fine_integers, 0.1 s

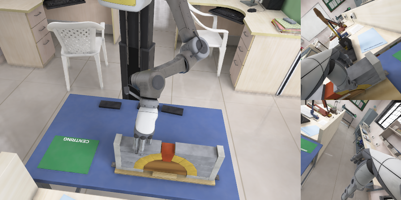R 488 -376 495, 0 0 -100, 100 0 0, 104, tips 9 -10 133, 25 112 135, 7 113 135, -11 113 131. L 702 407 162, 2 -2 -100, -95 -30 -1, 46, tips 13 -18 134, 26 -80 136, 7 -80 135, -11 -46 60. Base. Camera 1141 606 799, -70 -27 -66, -39 92 4
48828,-37606,49532,-22205,-22204,23,10370,876,-997,13307,2490,11225,13492,653,11268,13534,-1139,11308,13135,70217,40717,16230,25264,-18613,410,4590,1325,-1814,13411,2565,-8005,13597,698,-8045,13548,-1081,-4622,6002,0,0,0

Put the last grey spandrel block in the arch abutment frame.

48833,-37597,49536,-22201,-22199,34,10370,877,-993,13308,2491,11222,13493,654,11266,13535,-1140,11305,13136,70186,40733,16225,25258,-18608,401,4949,1276,-1570,13409,2566,-8344,13595,699,-8383,13544,-1076,-4536,6065,6,3,2
